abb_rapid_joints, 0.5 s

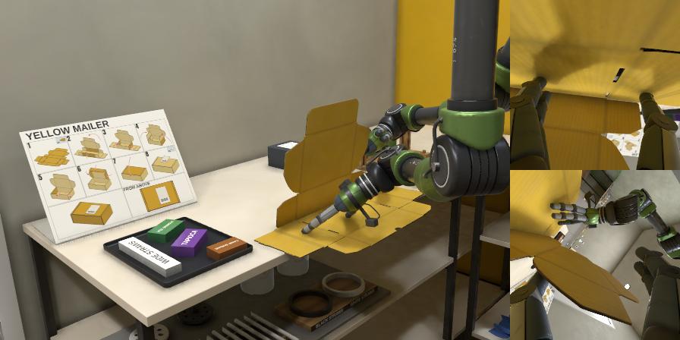R joints 16 20 57 63 -90 -157, 518 -130 949, -37 93 0, -67 -27 70, 119, tips 0 -70 145, 12 66 147, -12 66 147. L joints -39 -12 92 -56 -81 -25, 470 93 819, 72 -6 -70, 3 100 -5, 126, tips 0 76 145, 12 -76 146, -12 -72 147. Torso joints 703. Base. Camera -307 1022 1306, 72 -64 -28, -67 -74 -5
T_ROB_R: MoveAbsJ [15.8,20.4,57.5,62.7,-90.4,-157.1], vmax, fine, tool0;
T_ROB_R: g_MoveTo 118.7;
T_ROB_R: Set_thumb [0.0,-70.3,145.5];
T_ROB_R: Set_index [11.5,65.5,146.9];
T_ROB_R: Set_middle [-11.5,65.5,146.9];
T_ROB_L: MoveAbsJ [-38.9,-11.6,92.3,-56.3,-81.0,-24.6], vmax, fine, tool0;
T_ROB_L: g_MoveTo 126.1;
T_ROB_L: Set_thumb [0.0,75.7,145.1];
T_ROB_L: Set_index [11.5,-75.7,145.5];
T_ROB_L: Set_middle [-11.5,-72.3,147.4];
Set_torso [702.6];
Set_base [0.0,0.0,0.0];

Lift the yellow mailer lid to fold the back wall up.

T_ROB_R: MoveAbsJ [15.6,13.9,70.2,55.9,-96.5,-153.6], vmax, fine, tool0;
T_ROB_R: g_MoveTo 121.1;
T_ROB_R: Set_thumb [0.0,-69.3,146.5];
T_ROB_R: Set_index [11.5,69.3,146.8];
T_ROB_R: Set_middle [-11.5,69.3,146.8];
T_ROB_L: MoveAbsJ [-38.0,-11.4,90.9,-55.4,-79.1,-24.4], vmax, fine, tool0;
T_ROB_L: g_MoveTo 115.6;
T_ROB_L: Set_thumb [0.0,70.4,147.6];
T_ROB_L: Set_index [11.5,-70.8,147.8];
T_ROB_L: Set_middle [-11.5,-71.1,148.0];
Set_torso [701.7];
Set_base [0.1,-0.1,0.0];
